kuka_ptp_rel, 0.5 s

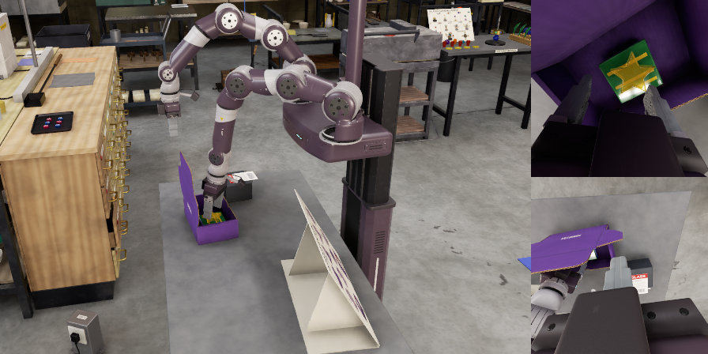R joints 7 37 18 80 0 44 -11, 521 -245 318, 0 0 -100, 6 -100 0, 0. L joints -35 73 9 86 -2 2 1, 425 -67 81, 14 -10 -99, -59 -81 -1, 75. Torso joints 903. Base. Camera 693 1549 1026, -25 -86 -45, -96 28 -1

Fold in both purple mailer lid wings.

R: PTP_REL {A1 0.06, A2 0.00, A3 0.01, A4 0.00, A5 0.04, A6 -0.01, A7 -0.09}
L: PTP_REL {A1 10.60, A2 -12.05, A3 3.16, A4 13.28, A5 -1.78, A6 0.08, A7 -4.38}
L: GRIP(50.7)
